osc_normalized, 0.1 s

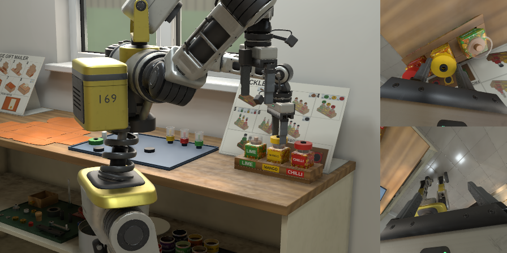R 279 -197 1180, 0 0 -100, 0 -100 0, 110. L 545 132 969, 0 0 -100, 14 99 0, 54. Base. Camera -405 -1454 1427, 37 90 -23, 93 -37 1

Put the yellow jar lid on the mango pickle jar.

[0.000, 0.000, 0.000, 0.000, 0.000, 0.000, -1.00, 0.004, -0.004, -0.001, 0.000, 0.000, -0.276, 0.12, 0.000, 0.000, 0.000]
